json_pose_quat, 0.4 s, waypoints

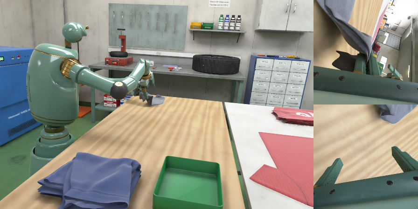R 582 -239 159, 40 33 -86, 65 56 52, 110. L 646 -38 84, 39 -88 -28, 20 -22 96, 4. Base. Camera -96 -1660 525, 44 85 -28, 89 -45 5
{"right": {"position": [0.582, -0.239, 0.159], "rotation": [0.118, 0.403, 0.875, 0.240], "gripper": 0.110}, "left": {"position": [0.646, -0.038, 0.084], "rotation": [0.592, 0.774, 0.204, 0.095], "gripper": 0.004}, "base": [0.000, 0.000, 0.000]}

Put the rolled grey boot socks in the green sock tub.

{"right": {"position": [0.582, -0.239, 0.160]}, "left": {"position": [0.654, -0.036, 0.086], "rotation": [0.566, 0.791, 0.135, 0.191], "gripper": 0.000}}
